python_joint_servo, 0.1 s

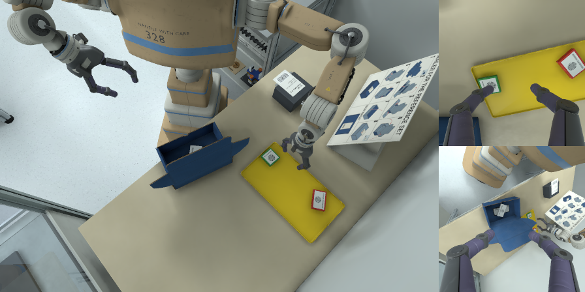R joints 139 17 -102 78 -69 59 56, 377 -58 1229, -7 48 -87, -40 79 47, 60, tips 0 -39 146, 0 38 147. L joints 116 62 -127 94 -70 9 -18, 388 471 898, 7 -2 -100, 75 66 4, 65, tips 0 41 146, 0 -40 147. Torso joints 490. Base. Camera 755 271 1860, -36 -7 -93, -16 99 -1
right.servo_j([2.430, 0.293, -1.774, 1.353, -1.199, 1.036, 0.970])
right.gripper.move(0.060)
right.move_thumb(0.000, -0.039, 0.146)
right.move_index(0.000, 0.038, 0.147)
left.servo_j([2.029, 1.090, -2.225, 1.647, -1.218, 0.156, -0.320])
left.gripper.move(0.065)
left.move_thumb(0.000, 0.041, 0.146)
left.move_index(0.000, -0.040, 0.147)
torso.move(0.490)
base.move(0.000, 0.000, 0.000)

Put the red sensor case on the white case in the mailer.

right.servo_j([2.430, 0.294, -1.775, 1.353, -1.199, 1.037, 0.969])
right.move_index(0.000, 0.039, 0.147)
left.servo_j([1.942, 1.107, -2.188, 1.408, -1.097, 0.187, -0.258])
